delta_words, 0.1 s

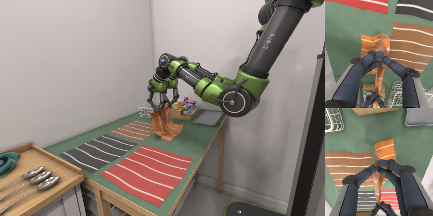R 43 192 890, 0 100 0, 89 0 -45, 0, tips 0 -9 144, 12 6 142, -12 3 147. L -30 192 751, 0 100 0, -88 0 47, 0, tips 0 15 143, 12 2 146, -12 -2 142. Base. Camera 1127, -1 25 97, 100 4 0

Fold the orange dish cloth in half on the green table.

R left 19 down 24 away 10 tipaway 0t500518491i500499499m500481491 L left 19 down 24 away 10 tipaway 0t500486494i500514493m500505498 B500500500
